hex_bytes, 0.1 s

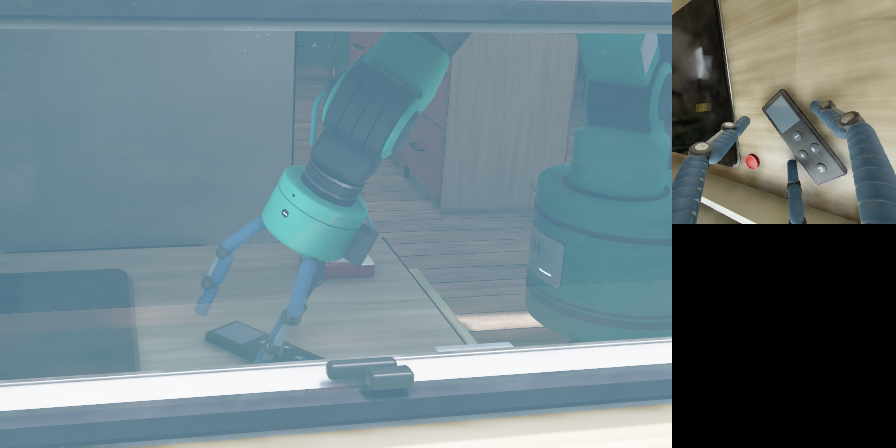R -80 494 1049, -42 90 8, 61 21 76, 103. Camera 519, 1 32 95, 100 -4 0

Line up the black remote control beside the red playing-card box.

800800800800800800815
